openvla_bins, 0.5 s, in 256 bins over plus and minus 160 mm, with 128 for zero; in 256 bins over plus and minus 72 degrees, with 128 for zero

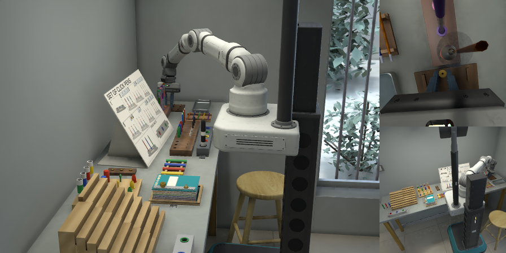R -109 -102 2586, -3 99 14, -98 -5 17, 19. Base. Camera 1531, 0 -95 -32

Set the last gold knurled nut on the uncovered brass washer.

131 122 143 128 128 128 36 128 128 128
